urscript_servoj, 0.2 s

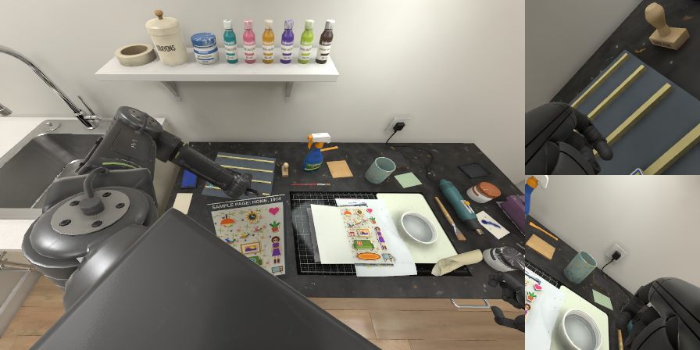R joints -50 52 42 130 70 -40 -9, 378 -379 234, 28 9 -96, 91 28 30, 22, tips 14 15 90, 14 63 92, 6 37 62, -8 34 55, -18 33 50. L joints 69 60 -123 113 10 -61 118, 417 295 42, 0 0 -100, -92 -39 0, 12, tips 14 -22 91, 14 -57 91, 5 -36 62, -8 -34 55, -18 -33 50. Torso joints 795. Base. Head 31 54. Camera 114 38 695, 50 30 -81, 52 -85 0
servoj([-0.8750, 0.9109, 0.7265, 2.2675, 1.2260, -0.7001, -0.1555]) # right
rq_move(185) # right
set_thumb([0.014, 0.015, 0.090]) # right
set_index([0.014, 0.063, 0.092]) # right
set_middle([0.006, 0.037, 0.062]) # right
set_ring([-0.008, 0.034, 0.055]) # right
set_little([-0.018, 0.033, 0.050]) # right
servoj([1.2028, 1.0425, -2.1395, 1.9733, 0.1747, -1.0715, 2.0607]) # left
rq_move(218) # left
set_thumb([0.014, -0.022, 0.091]) # left
set_index([0.014, -0.057, 0.091]) # left
set_middle([0.005, -0.036, 0.062]) # left
set_ring([-0.008, -0.034, 0.055]) # left
set_little([-0.018, -0.033, 0.050]) # left
set_torso([0.795])
set_base([0.000, 0.000, 0.0000])
set_head([0.5493, 0.9497])

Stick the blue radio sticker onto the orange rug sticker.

rq_move(184) # right
servoj([1.1359, 0.9955, -2.1316, 1.8866, 0.1272, -1.0348, 2.1064]) # left
rq_move(217) # left
set_index([0.014, -0.057, 0.092]) # left
set_little([-0.017, -0.033, 0.049]) # left
set_base([0.000, 0.000, 0.0001])
set_head([0.5481, 0.9488])
